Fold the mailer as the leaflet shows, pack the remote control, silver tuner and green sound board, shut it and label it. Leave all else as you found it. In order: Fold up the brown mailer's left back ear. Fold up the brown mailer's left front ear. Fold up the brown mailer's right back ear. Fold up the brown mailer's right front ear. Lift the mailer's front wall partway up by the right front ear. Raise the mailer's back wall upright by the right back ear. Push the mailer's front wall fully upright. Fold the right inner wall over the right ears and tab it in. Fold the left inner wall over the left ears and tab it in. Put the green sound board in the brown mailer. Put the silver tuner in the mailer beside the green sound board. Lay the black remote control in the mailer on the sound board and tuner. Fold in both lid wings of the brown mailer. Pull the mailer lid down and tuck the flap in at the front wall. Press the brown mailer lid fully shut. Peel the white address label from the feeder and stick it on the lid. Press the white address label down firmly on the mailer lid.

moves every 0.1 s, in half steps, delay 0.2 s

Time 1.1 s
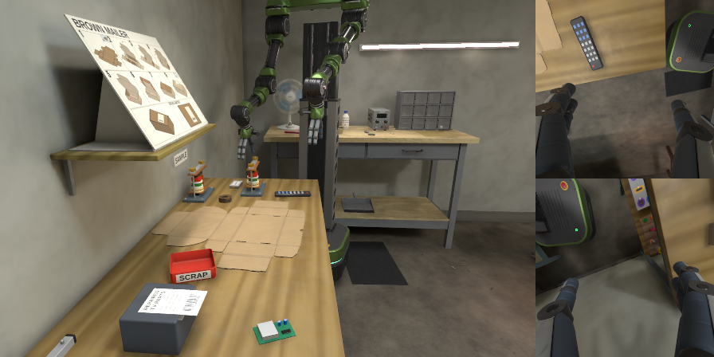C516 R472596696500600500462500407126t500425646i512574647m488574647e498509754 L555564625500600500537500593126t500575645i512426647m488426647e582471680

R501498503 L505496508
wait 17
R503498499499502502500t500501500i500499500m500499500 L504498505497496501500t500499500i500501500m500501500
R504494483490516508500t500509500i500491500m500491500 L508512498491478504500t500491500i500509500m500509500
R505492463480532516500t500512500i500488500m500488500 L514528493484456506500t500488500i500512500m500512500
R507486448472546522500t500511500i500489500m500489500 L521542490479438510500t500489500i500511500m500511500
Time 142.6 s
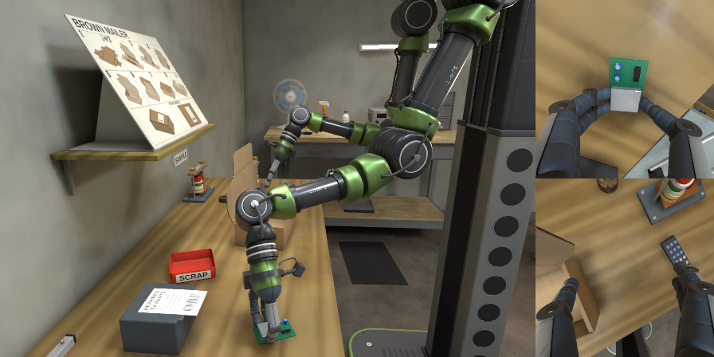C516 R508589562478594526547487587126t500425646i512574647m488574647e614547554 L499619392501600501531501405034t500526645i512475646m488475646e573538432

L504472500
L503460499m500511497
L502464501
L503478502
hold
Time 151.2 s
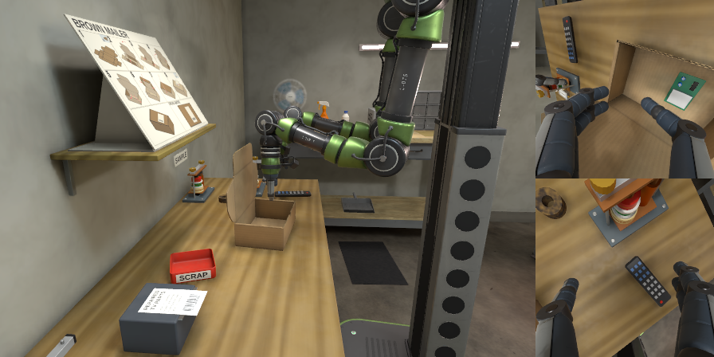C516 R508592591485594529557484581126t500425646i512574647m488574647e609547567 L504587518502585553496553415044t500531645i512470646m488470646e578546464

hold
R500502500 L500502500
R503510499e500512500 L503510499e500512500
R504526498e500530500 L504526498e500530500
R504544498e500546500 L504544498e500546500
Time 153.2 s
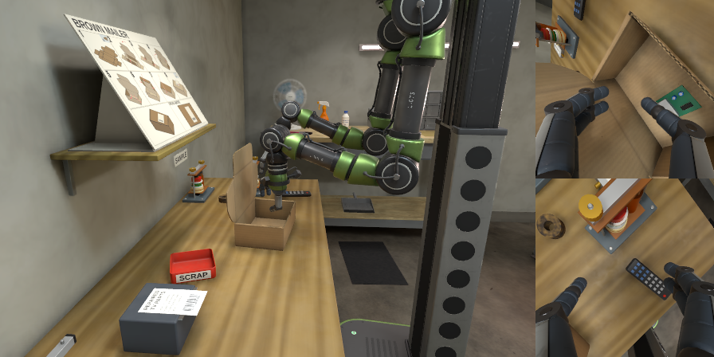C516 R503582595490596528574489566101t500440645i512559647m488559647e600556570 L500595512473577558547563438044t500531645i512470646m488470646e586557460

R413452580492542502500t500513500i500487500m500488500 L483490430522388476500
R407474586493544503500t500512500i500488500m500488500 L484490425522390473500
R404486588492544505500t500512500i500488500m500488500 L486492422519390470500
R404492588494542506500t500504500i500497500m500497500 L487492420519392467500
R402494590492542505500t500514498i500489499m500489499 L487494420520392465500
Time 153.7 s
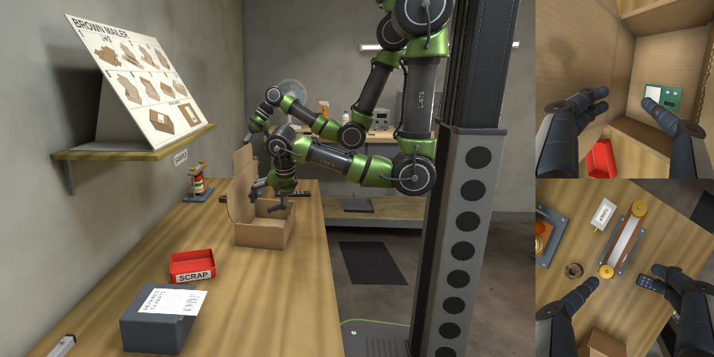C516 R486572611496597524591493541065t500459645i512541647m488542647e579551578 L495593498447577537583556501044t500531645i512470646m488470646e593557458

R402496590492542505500t500501500i500499500m500499500 L487492423519392462500
R404498591492542505500t500512498i500490499m500490499 L486490425521394459500
R405506589494542506500t500497501i500500501m500500501 L488486430524396456500
R410522585494542506500 L484482435526398455500
R425552573494542506500m500502500 L472468444531400456500
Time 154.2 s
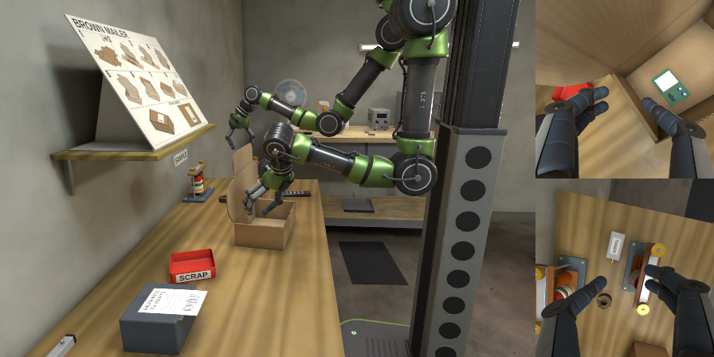C516 R466572630501598519599497512046t500469644i512532646m488533646e560539589 L492591482453588509567529568044t500531645i512470646m488470646e590557459

R446582555494540506500i500502500m500501500 L462456455532408457500
R472608532495534504500 L467462470527434470500
R494624513498524503500 L482476484
R510630499499514502500
R518626495501506503500
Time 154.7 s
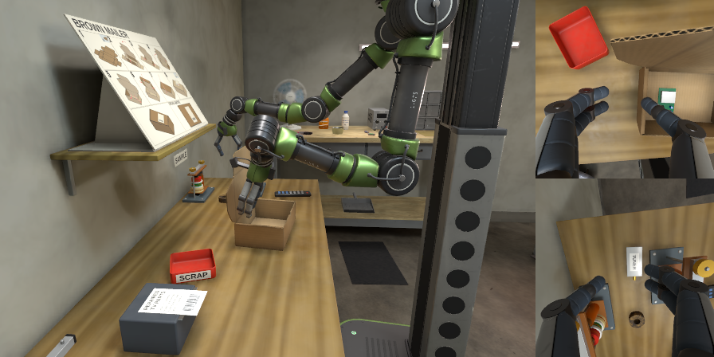C516 R455588641503599514599499486054t500464646i512535647m488535647e549528595 L486585473474596506523500597044t500531645i512470646m488470646e579557458

R516590494 L503498499500500500500
hold
hold
hold
hold
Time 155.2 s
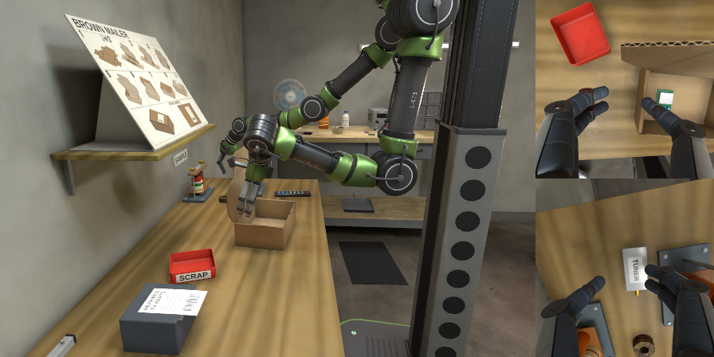C516 R457605640503599514599500483054t500464646i512535647m488535647e549528595 L486585473475597506522500598044t500531645i512470646m488470646e579557458

R503498499
L503498499
hold
R508506498
R519522496
R529538492
R529550492
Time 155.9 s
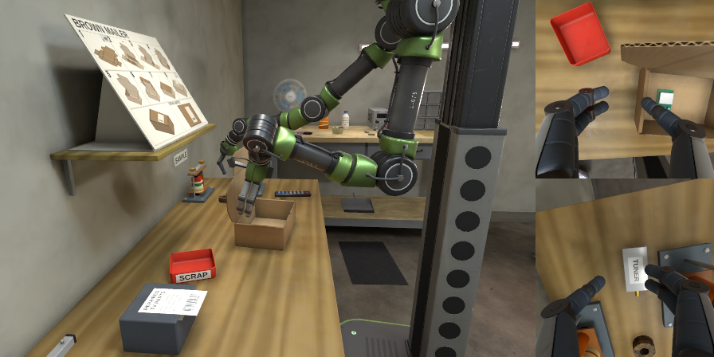C516 R457606640502599514599500483054t500464646i512535647m488535647e550529595 L486585473475597506522500597044t500531645i512470646m488470646e579557458

R523550493
R514542497
R507532497
R503526499
R504520498t500505500i500495500m500495500
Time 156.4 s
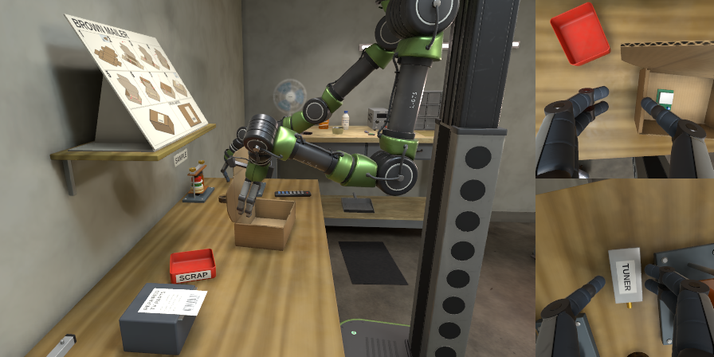C516 R461616639502599514599500483054t500464646i512535647m488535647e551530595 L486585473475597506522500597044t500531645i512470646m488470646e579557458

hold
R504500498t500505500i500495500m500495500
R504492498t500505500i500495500m500495500
R498480499t500505500i500494500m500495500
R490464501t500505500i500494500m500495500
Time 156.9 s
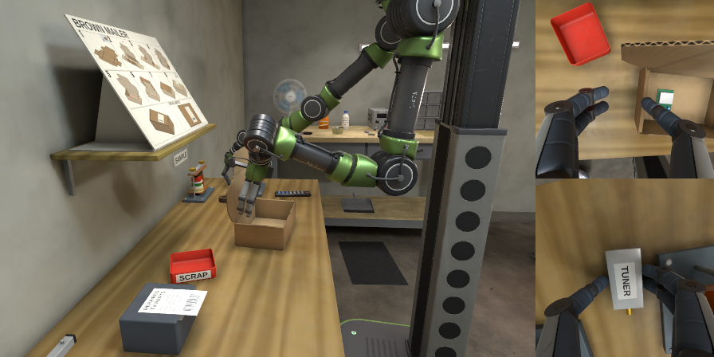C516 R462618639503599514599500483044t500469646i512531647m488532647e549528595 L487585473475597506522500597044t500531645i512470646m488470646e579557458

R488458500t500501500i500499500m500499500
R493468500t500507498i500495498m500495499
Rt500513496i500490497m500491498
Rt500517495i500487497m500488497
Ri500487497
